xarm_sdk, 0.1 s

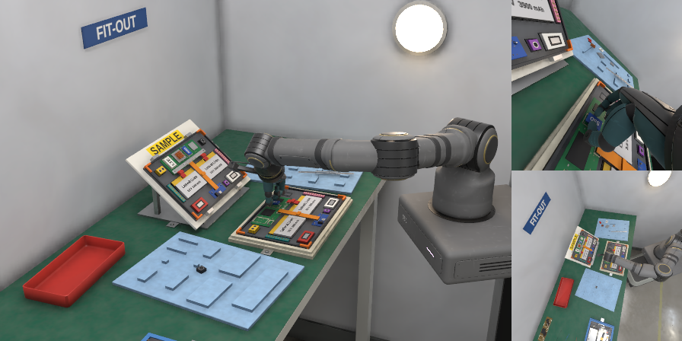R 470 -173 25, 6 -4 -100, -60 -80 0, 6, tips 15 25 91, 15 50 92, 6 38 53. Base. Camera 716 1253 764, -13 -90 -41, -99 15 -3
arm.set_servo_cartesian([470.4, -173.1, 25.3, -179.9, -4.1, -36.8])
arm.set_gripper_position(60)
arm.move_thumb(14.7, 25.5, 90.7)
arm.move_index(15.3, 49.7, 91.5)
arm.move_middle(5.7, 37.8, 53.2)
base.move(0.0, 0.0, 0.0)

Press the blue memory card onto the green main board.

arm.set_servo_cartesian([470.4, -172.6, 23.0, -179.9, -4.1, -37.5])
arm.set_gripper_position(0)
arm.move_thumb(14.9, 31.4, 87.8)
arm.move_index(16.2, 44.8, 89.1)
arm.move_middle(5.6, 37.8, 53.1)
base.move(0.1, 0.1, 0.0)
